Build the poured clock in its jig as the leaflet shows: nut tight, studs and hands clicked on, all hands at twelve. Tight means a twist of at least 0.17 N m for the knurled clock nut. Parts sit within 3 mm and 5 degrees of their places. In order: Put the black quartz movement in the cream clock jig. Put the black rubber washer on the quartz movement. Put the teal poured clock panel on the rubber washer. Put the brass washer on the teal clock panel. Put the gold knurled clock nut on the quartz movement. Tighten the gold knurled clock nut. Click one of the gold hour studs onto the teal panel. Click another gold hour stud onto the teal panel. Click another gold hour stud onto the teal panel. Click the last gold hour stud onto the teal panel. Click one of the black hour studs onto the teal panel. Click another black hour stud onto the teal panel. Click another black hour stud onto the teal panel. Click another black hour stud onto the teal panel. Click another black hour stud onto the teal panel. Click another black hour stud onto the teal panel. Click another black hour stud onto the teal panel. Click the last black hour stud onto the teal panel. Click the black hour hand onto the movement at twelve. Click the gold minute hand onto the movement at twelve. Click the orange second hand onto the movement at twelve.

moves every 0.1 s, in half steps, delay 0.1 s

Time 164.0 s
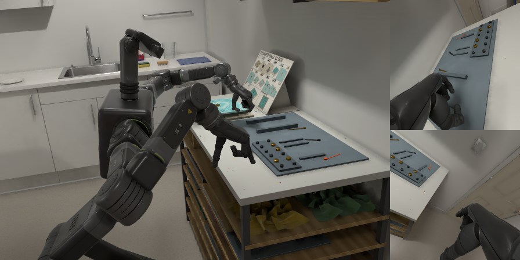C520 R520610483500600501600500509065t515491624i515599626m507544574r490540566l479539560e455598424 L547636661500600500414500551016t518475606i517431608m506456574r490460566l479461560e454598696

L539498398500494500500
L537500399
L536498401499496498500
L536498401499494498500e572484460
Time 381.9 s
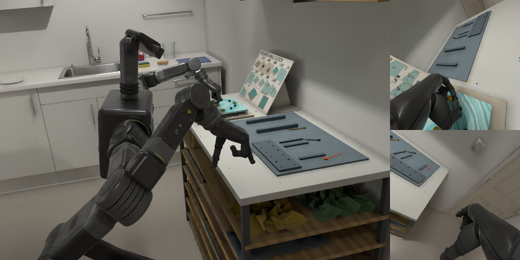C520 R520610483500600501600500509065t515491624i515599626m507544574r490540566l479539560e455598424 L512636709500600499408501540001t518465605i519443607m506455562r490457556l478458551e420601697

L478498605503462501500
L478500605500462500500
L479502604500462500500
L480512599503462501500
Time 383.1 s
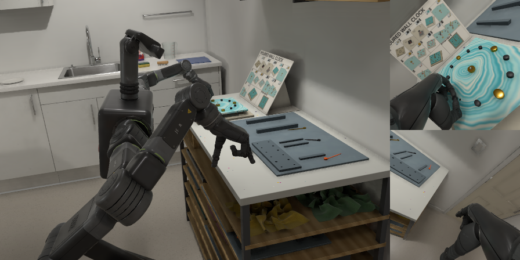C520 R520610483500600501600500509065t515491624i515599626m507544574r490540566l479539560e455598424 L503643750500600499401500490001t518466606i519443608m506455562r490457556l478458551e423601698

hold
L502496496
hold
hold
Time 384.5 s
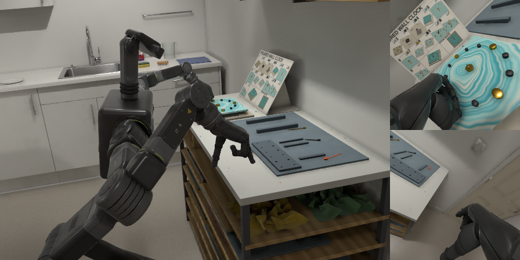C520 R520610484500600501600500509065t515491624i515599626m507544574r490540566l479539560e455598424 L504646749500600500401500490002t518466606i519443608m506455562r490457556l478458551e423601698

L502502499
L501500497
L501500497
hold
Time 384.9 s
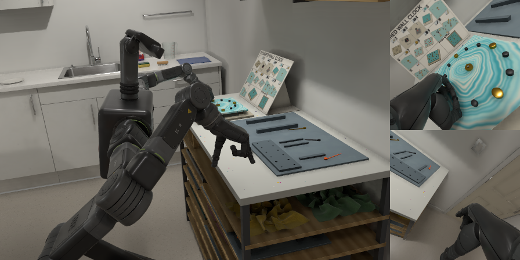C520 R520610484500600501600500509065t515491624i515599626m507544574r490540566l479539560e455598424 L504647749500600500401500490002t518466606i519443607m506455562r490457556l478458551e423601698

hold
L502500499
L502502499
L502504499
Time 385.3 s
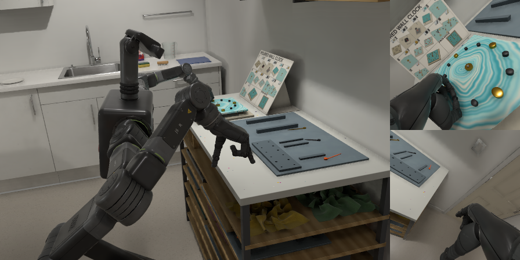C520 R520610484500600501600500509065t515491624i515599626m507544574r490540566l479539560e455598424 L504648749500600500401500490002t518466606i519443607m506455562r490457556l478458551e423601698

L501504497
L501504497
hold
L502502499
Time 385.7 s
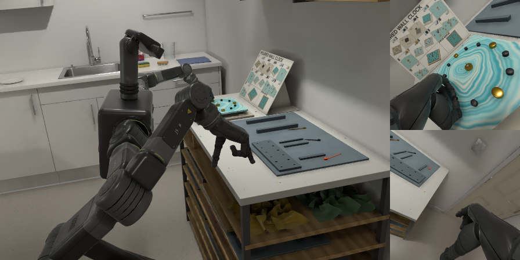C520 R520610483500600501600500509065t515491624i515599626m507544574r490540566l479539560e455598424 L504648749501600500401501490002t518466606i519444607m506455562r490457556l478458551e423601698

L502500499
L501496497
L501494497
hold
L502496499
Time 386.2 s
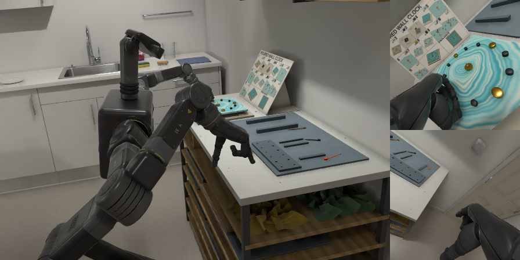C520 R520610484500600501600500509065t515491624i515599626m507544574r490540566l479539560e455598424 L504648749500600500401500490002t518466606i519444607m506455562r490457556l478458551e423601698

hold
hold
L502500499
L502502499
L501504497
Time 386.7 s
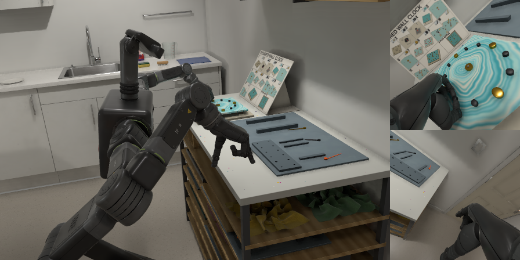C520 R520610483500600501600500509065t515491624i515599626m507544574r490540566l479539560e455598424 L504648749500600500401500490002t518466606i519444607m506455562r490457556l478458551e423601698

L501504497
hold
L502506499
hold
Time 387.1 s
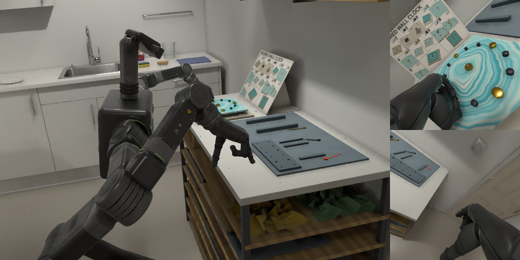C520 R520610483500600501600500509065t515491624i515599626m507544574r490540566l479539560e455598424 L504648749501600500401501490002t518466606i519444607m506455562r490457556l478458551e423601698

hold
hold
hold
L501502497
L501498497
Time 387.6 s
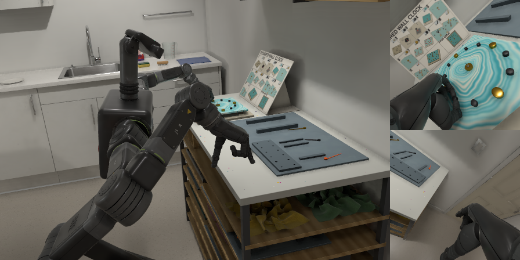C520 R520610483500600501600500509065t515491624i515599626m507544574r490540566l479539560e455598424 L504648749501600500401501490002t518466606i519444607m506455562r490457556l478458551e423601698

L502494499
L502492499
hold
L501496497
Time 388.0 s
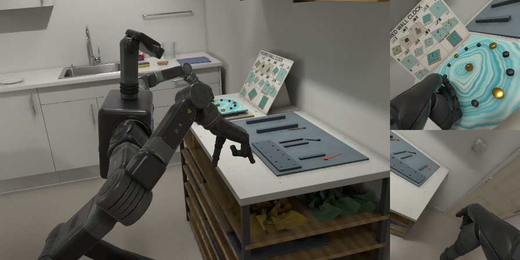C520 R520610484500600501600500509065t515491624i515599626m507544574r490540566l479539560e455598424 L504647749500600500401500490002t518466606i519444607m506455562r490457556l478458551e423601698

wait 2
L500496500
L502494499
L501498497
L501502497
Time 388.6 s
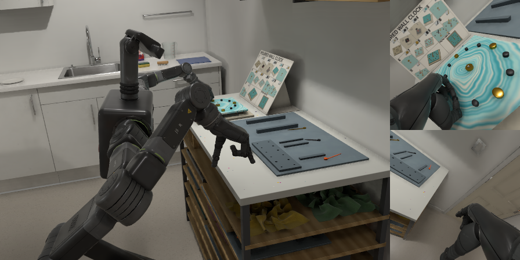C520 R520610484500600501600500509065t515491624i515599626m507544574r490540566l479539560e455598424 L504647749500600500401500490002t518466606i519444607m506455562r490457556l478458551e423601698

L501504497
L502502499
hold
hold
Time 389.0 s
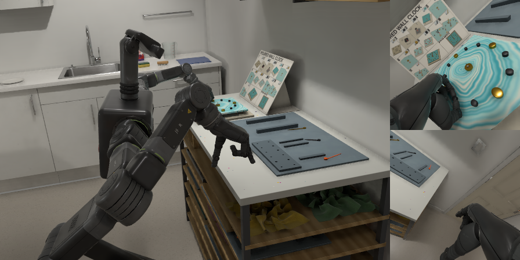C520 R520610484500600501600500509065t515491624i515599626m507544574r490540566l479539560e455598424 L504648749500600500401500490002t518466606i519444607m506455562r490457556l478458551e423601698

hold
Lt500496498i500503498
Lt501500500i500501500
Lt500501500i500499500
Lt500502500i500499500
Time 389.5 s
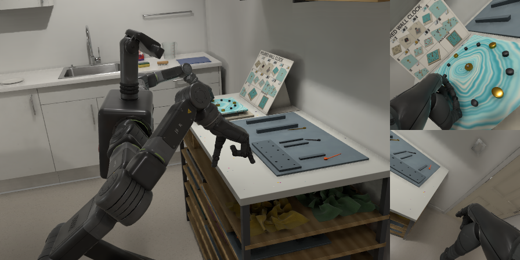C520 R520610484500600501600500509065t515491624i515599626m507544574r490540566l479539560e455598424 L504648749500600500401500490003t519466606i519443608m506455562r490457556l478458551e423601698

Lt499503499i500498499
Lt500503500i500497500
Lt500503500i500497500
Lt500501500i500497500m500501504r500501502l500501501
